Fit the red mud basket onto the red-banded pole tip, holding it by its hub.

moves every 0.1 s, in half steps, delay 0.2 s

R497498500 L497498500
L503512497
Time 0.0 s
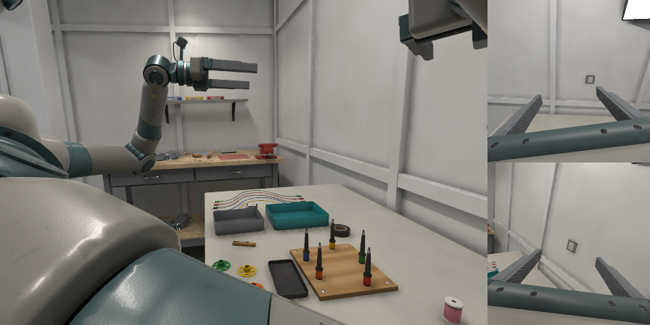C511 R586477342569507572572489432128e555544252 L509474447599507512513480403128e406535476

L514534491500500500493
L524566482
L534594471500500500495
L534614455503506505500
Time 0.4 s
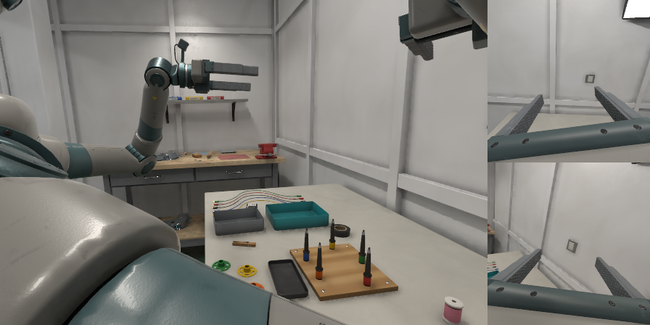C511 R586477342569507572572489432128e555544252 L511478446599507512513480403121e406538476

L529626443508514515495
L517632432513522525500e484544491
L505634425515526532495e481526497
L492632418515530535500e477514501
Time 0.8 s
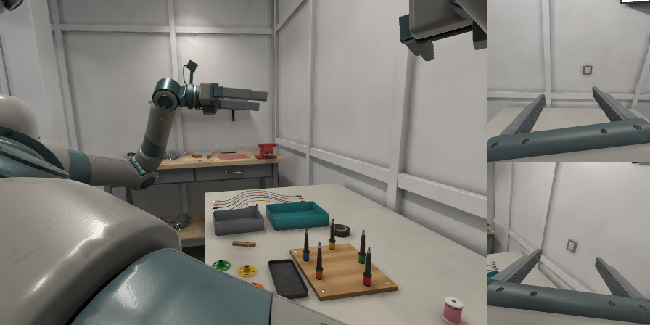C511 R586477342569507572572489432128e555544252 L517497438599513507509484402111e407550472

L483632413515530537495
L473628410515532537500
L465624407515532537495
L456620408515532537500
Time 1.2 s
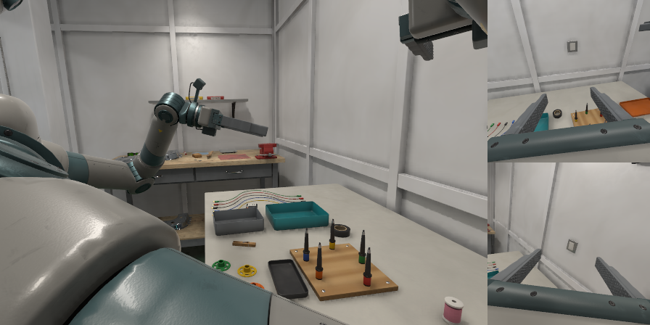C511 R586477342569507572572489432128e555544252 L515518425595532494496492400101e404552472

L451618408516530539495
L443616407518530537500
L439614409518530537494
L435612410516532539500
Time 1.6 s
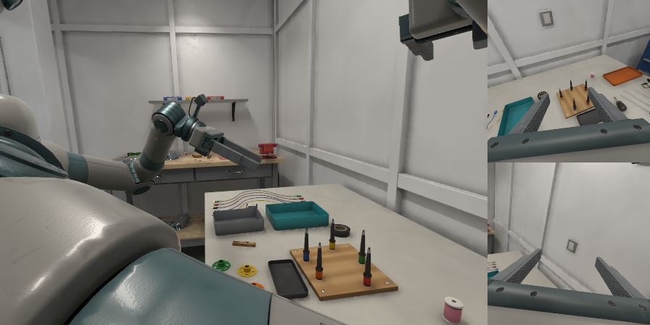C511 R586477342569507572572489432128e555544252 L509537410584551482480499402091e405553472

L431612412515532537495e522500493
L427612417515532537500
L424614422515530537493
L424616430516530539500
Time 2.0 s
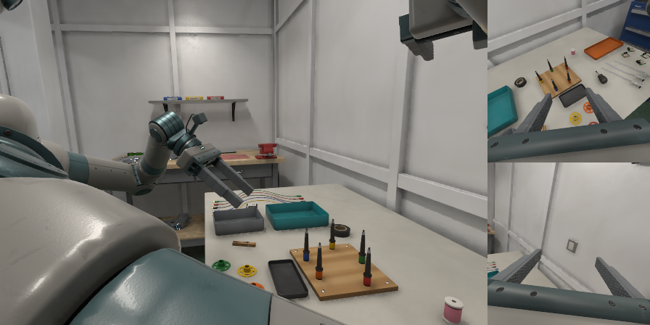C511 R586477342569507572572489432128e555544253 L499555396569568475464502407080e408553471

L427618438516530536497
L435608453515528532500
L448590468511522526500
R494496500 L463560481507516519500
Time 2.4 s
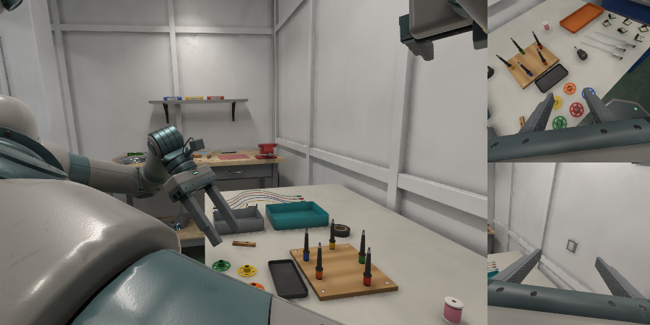C511 R586477342569507572572489432128e555544253 L488574386550582472449502414070e412557468

L478534491
hold
hold
hold
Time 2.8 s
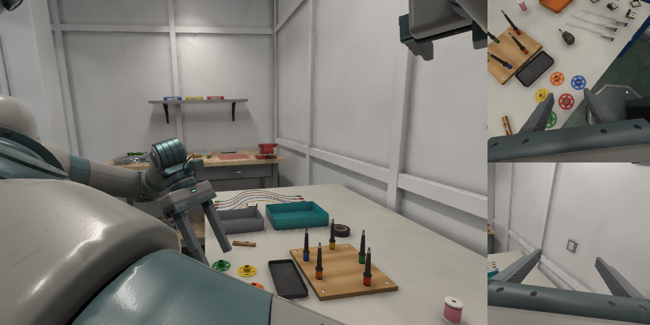C511 R586477342569507572572489432128e555544253 L483582384541586471443500418070e413559467

hold
hold
hold
L496496499
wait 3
L499502501501500499486
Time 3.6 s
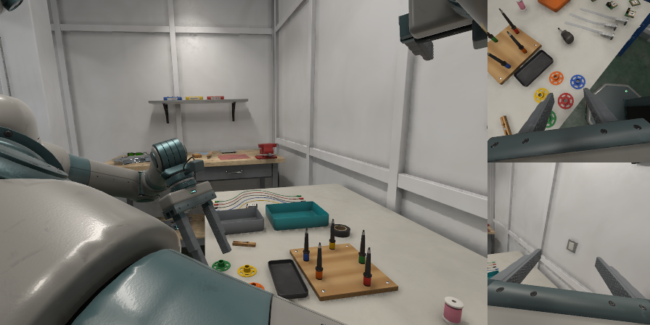C511 R586477342569507572572489432128e555544253 L483582384541587471443500418070e413559467

L503516508
L508534515500500500487
L508552518
L507564517500500500494
L504560511
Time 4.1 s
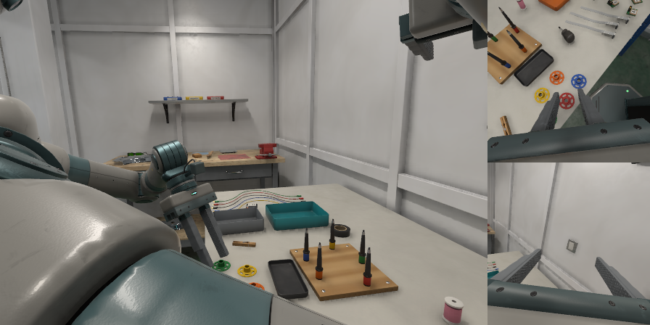C511 R586477342569507572572489432128e555544253 L484585385541587472443500418043e410562467

L502552507501500499497
L499538504
L499528501
L497516500
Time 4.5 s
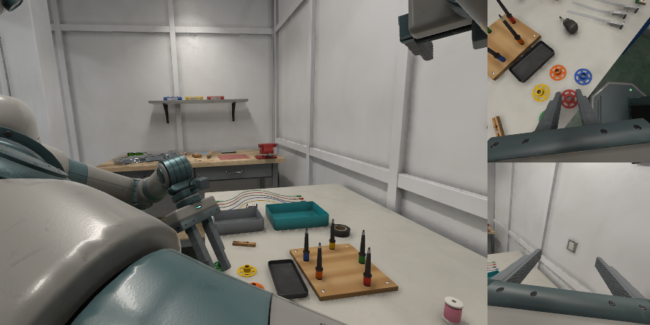C511 R586477342569507572572489432128e555544253 L485594387541587472443500418034e406567465

hold
hold
L497500500500498500466
hold
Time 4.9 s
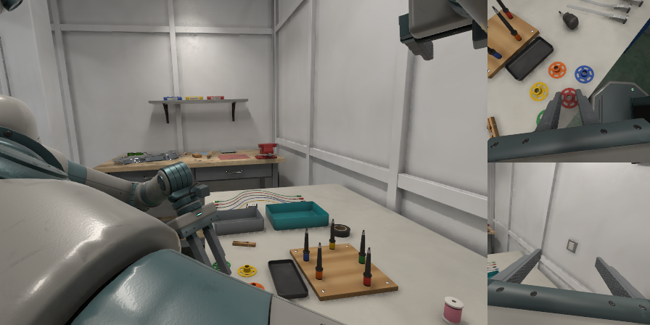C511 R586477342569507572572489432128e555544253 L485597387541587472443501418034e404569465

hold
hold
hold
hold
L497476500500498500500
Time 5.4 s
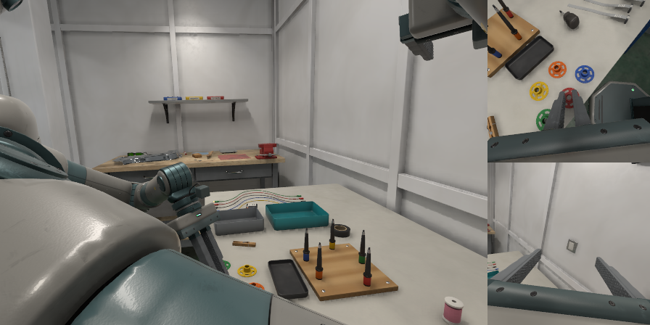C511 R586477342569507572572489432128e555544253 L485597387542587472444500417017e405569465

L500450500500494500500
L511416499500488500500
L524396497500484500500e571434507
L547390496500482500500
L569396494500482500500
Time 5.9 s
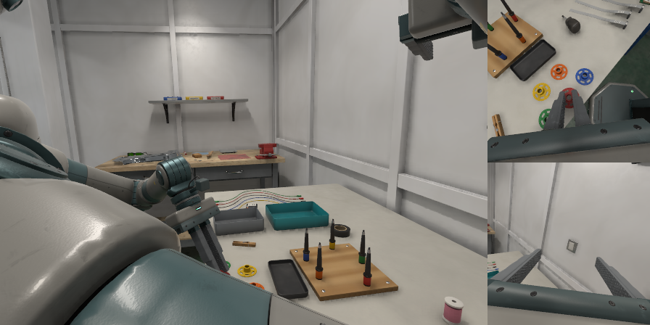C511 R586477342569507572572489432128e555544253 L486589387543587474447500415017e411563466

L593410492500480500500
L608426489499480499500
L618442487499480499500
L624454487500480497500
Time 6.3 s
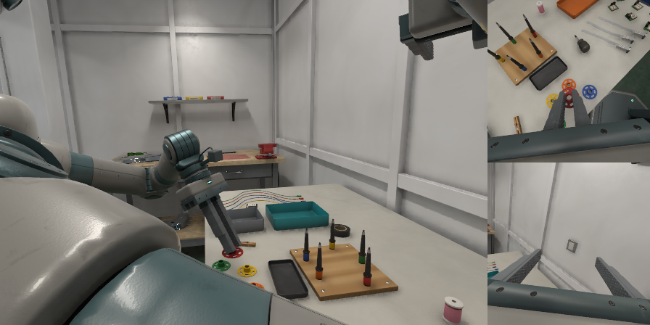C511 R586477342569507572572489432128e555544253 L498574386544587478456500410017e427552463

L627466487501480499500
L630474487501478499500
L631482488500478497500
L631488488500480497500
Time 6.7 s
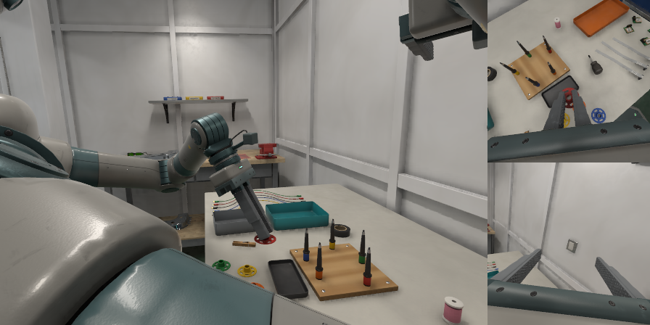C511 R586477342569507572572489432128e555544253 L518567384546587483466499406017e442546454

L630492489500480497500
L624494490501482496500
L603498490501484496500
L578498494501488496500
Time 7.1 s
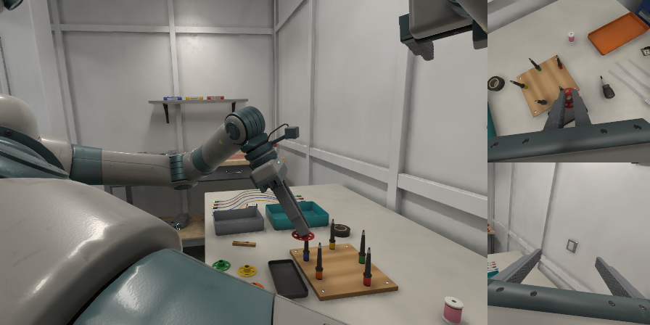C511 R586477342569507572572489432128e555544253 L539565382547587488476499403017e454541444

L545500497
hold
L507498501
L500498500500498500500
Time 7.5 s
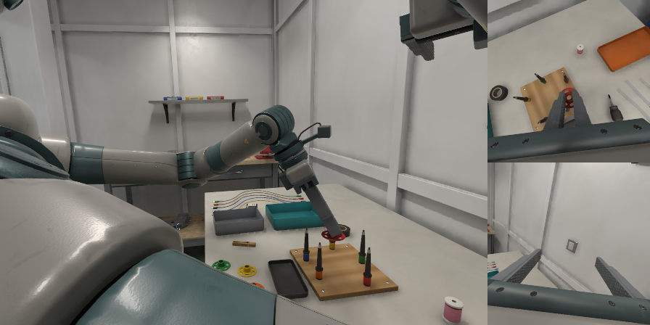C511 R586477342569507572572489432128e555544253 L551565381549587491483500402017e459540439

hold
hold
L520498499
L544500496
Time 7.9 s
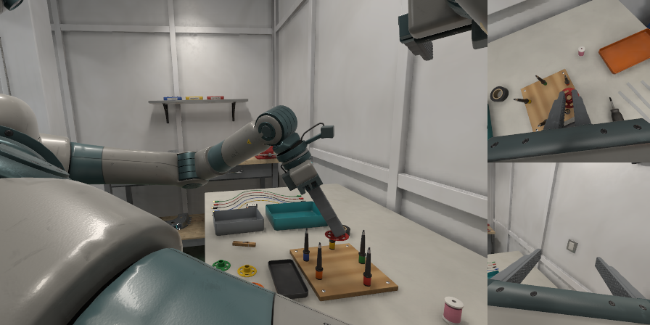C511 R586477342569507572572489432128e555544253 L552565381549587491483500401017e460539438

L570502493
L583506491
L576512493
L559520494
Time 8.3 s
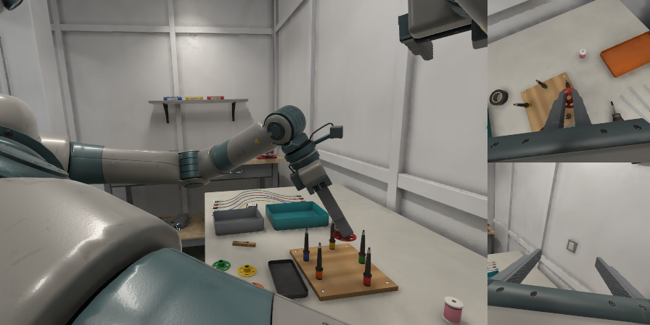C511 R586477342569507572572489432128e555544253 L559565380549587491483499401017e464537433

L535530496
L517538499
L503550500501500499500
L499558499
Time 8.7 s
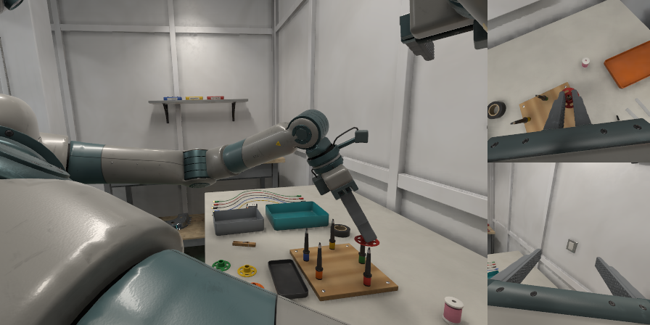C511 R586477342569507572572489432128e555544253 L568569379549587492484500401017e467538428

L497564500
L497566500
L497558500
L499550501
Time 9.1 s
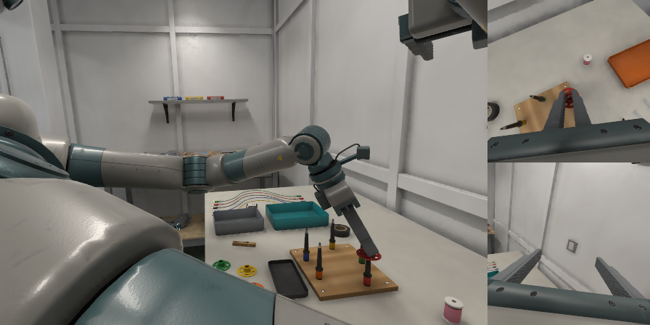C511 R586477342569507572572489432128e555544253 L569579379549587492484500401017e466543428

L500542500
L500534500
L501534499
L501534499
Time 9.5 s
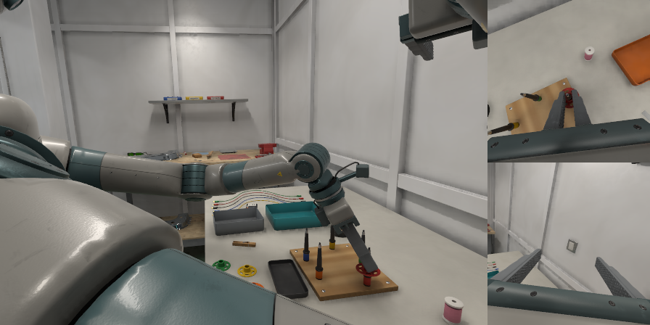C511 R585477342569507572572489432128e555544253 L569586379549587492483500401017e465547428

L501534499
hold
hold
hold
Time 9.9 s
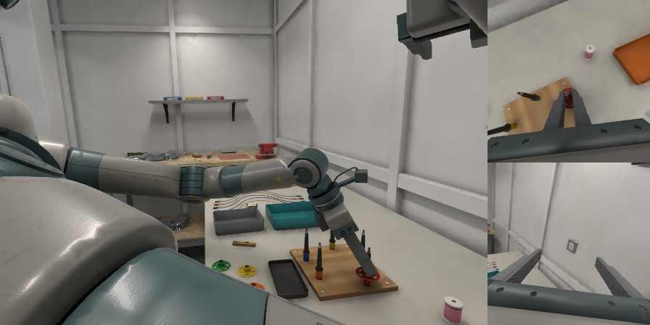C511 R585477342569507572572489432128e555544253 L569588379550586492484501401017e464548427

L500514500
L497504500
L497498500
L494494500
hold
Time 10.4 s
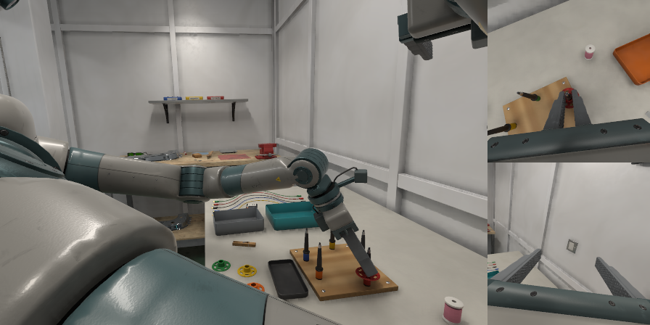C511 R586477342569507572572489432128e555544253 L569588379550586492484500401017e465548428

L496494499
hold
hold
R496496499
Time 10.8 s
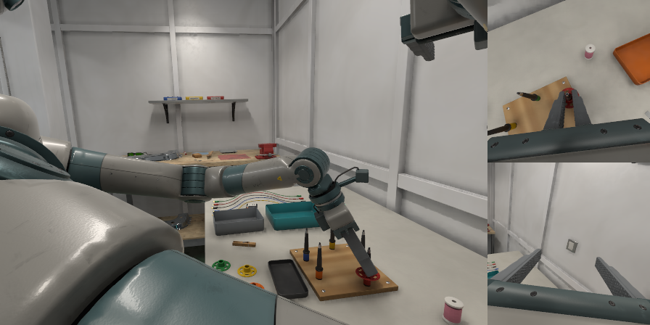C511 R586477342569507572572490432128e555544253 L569588379549587492484500401016e465548428

hold
L496494499500500500529
hold
R494498500
L496498502
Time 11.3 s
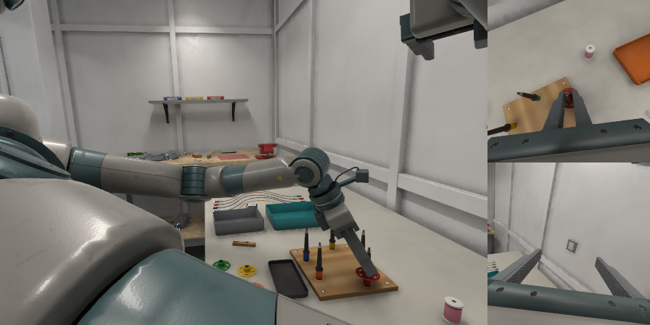C511 R586477342569507572572489432128e555544253 L569587379549587492484500401046e465547428

L497496503
L496476502
L490448502
L480414501
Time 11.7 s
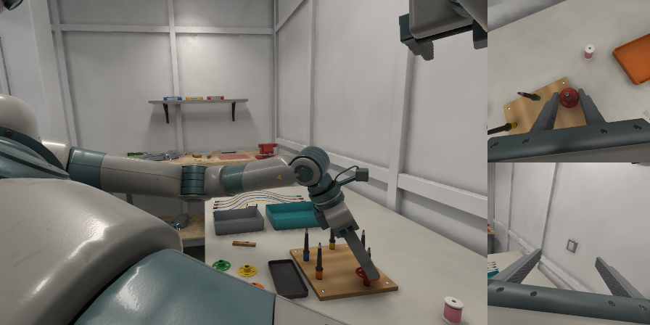C511 R586477342569507572572489432128e555544253 L569586379549587492484500401045e465547428

L469390505e505450515
L456378507
L445378508
L442394508
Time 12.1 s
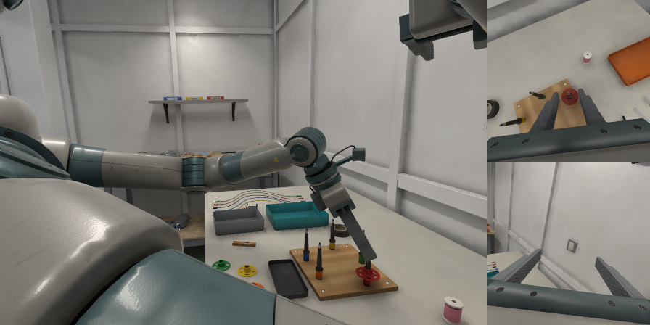C511 R586477342569507572572489432128e555544253 L565572380550587492484500401045e465540431

L445414508
L462446507
L479470503
hold
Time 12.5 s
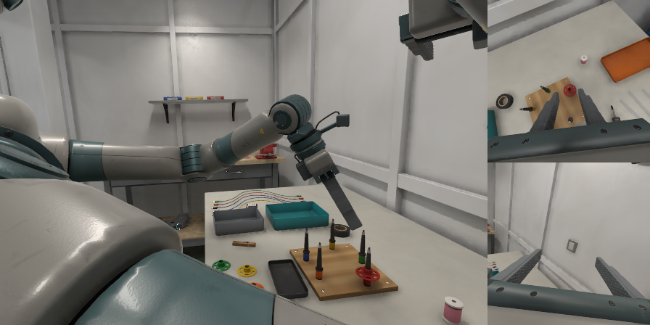C511 R586477342569507572572489432128e555544253 L557557381550586492484500401045e463533435

hold
hold
hold
hold
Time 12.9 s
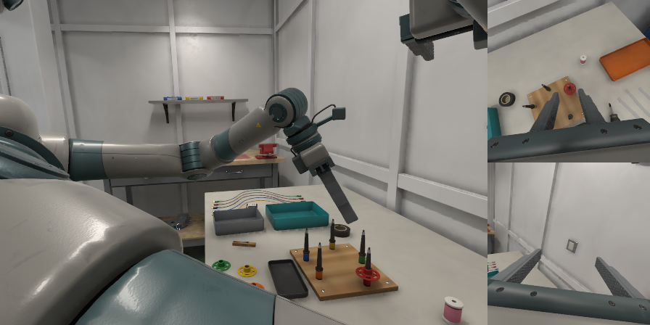C511 R586477342569507572572489432128e555544253 L557556381549587492484500401045e463532436

hold
hold
hold
hold
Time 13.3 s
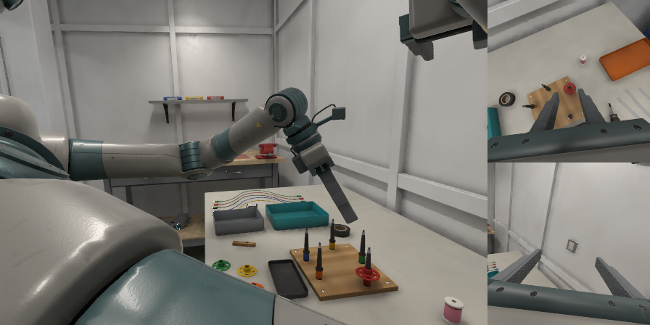C511 R586477342569507572572489432128e555544253 L557556381549587492484500401045e463532436

hold
hold
hold
hold
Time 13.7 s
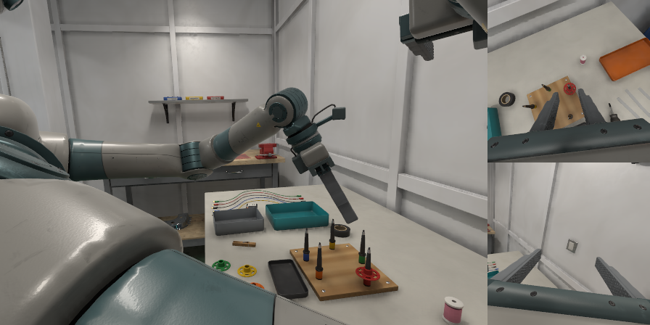C511 R586477342569507572572489432128e555544253 L557556381549587492484500401045e463532436

done
